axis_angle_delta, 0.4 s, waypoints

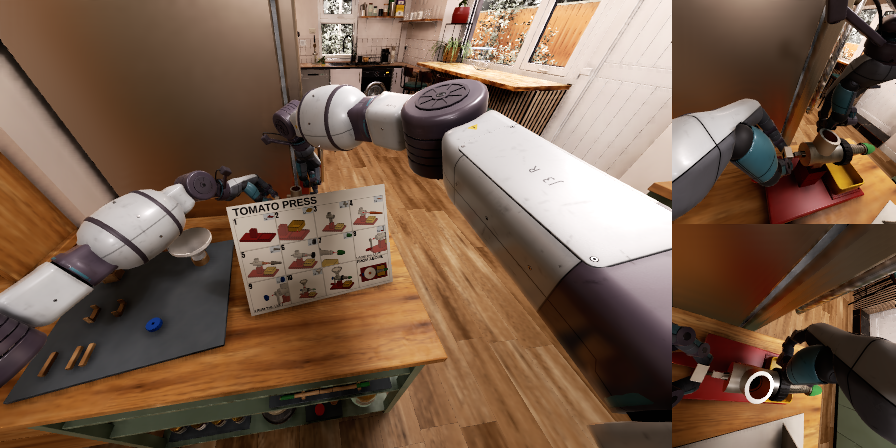R 906 -44 149, -48 -4 -87, 80 -44 -42, 0, tips 44 96 117, 41 136 150, 8 50 80. L 906 93 129, -7 -72 -69, -99 10 -1, 4, tips 21 -42 152, 24 -76 154, 9 -56 78. Base. Head -10 41. Camera 215 -14 593, 75 -13 -65, -17 -99 0

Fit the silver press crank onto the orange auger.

right position: 0.0 0.0 0.0; thumb: 0.0 0.0 0.0; index: 0.0 0.0 0.0; middle: 0.0 0.0 0.0
left position: -0.1 -0.3 0.0; gripper: 0.0; thumb: 0.6 -4.0 -2.0; index: 0.8 4.1 -2.1; middle: 0.0 0.0 0.0
base: 0.0 0.0 0.0
